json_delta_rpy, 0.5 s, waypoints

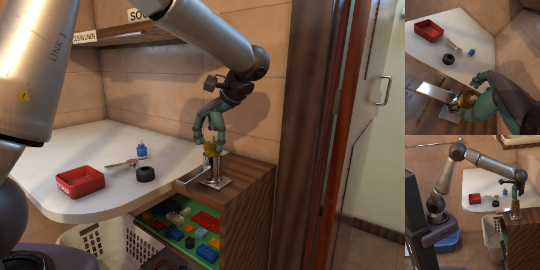R 466 -269 114, 0 0 -100, 70 71 0, 63, tips 23 6 124, 24 84 126, 7 85 126, -10 40 66, -22 40 59. Base. Camera -158 -273 327, 96 4 -29, 4 -100 -1

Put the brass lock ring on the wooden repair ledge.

{"arm": {"position": {"x": -5.6, "y": -7.0, "z": 1.0}, "rotation": {"roll": 0.1, "pitch": 0.0, "yaw": 0.1}, "grip": 0.63, "thumb": {"thumb_x": -7.5, "thumb_y": 3.1, "thumb_z": 1.2}, "index": {"index_x": 0.0, "index_y": 0.2, "index_z": 0.0}, "middle": {"middle_x": 0.0, "middle_y": 0.2, "middle_z": 0.0}, "ring": {"ring_x": 0.0, "ring_y": 0.0, "ring_z": 0.1}, "little": {"little_x": 0.4, "little_y": -0.1, "little_z": -0.6}}, "base": {"forward": 0.2, "left": -0.2, "turn_left": 0.0}}
